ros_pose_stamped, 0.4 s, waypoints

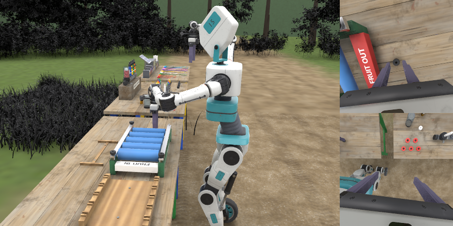R 309 -403 427, 0 0 -100, 0 -100 0, 128. L 452 131 48, 0 0 -100, 10 -99 0, 44. Base. Camera -44 1922 721, 21 -93 -29, -97 -22 1
right_pose: {position: {x: 0.3091, y: -0.4030, z: 0.4267}, orientation: {x: -1.000, y: 0.000, z: 0.000, w: 0.000}}
right_gripper: {position: 0.1280}
left_pose: {position: {x: 0.4520, y: 0.1309, z: 0.0476}, orientation: {x: -0.999, y: -0.051, z: 0.002, w: 0.002}}
left_gripper: {position: 0.0440}
base: {forward: 0.0000, left: 0.0000, turn_left: 0.000}

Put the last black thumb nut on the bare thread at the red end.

left_pose: {position: {x: 0.4524, y: 0.1314, z: 0.0177}, orientation: {x: -0.999, y: -0.051, z: 0.001, w: 0.001}}
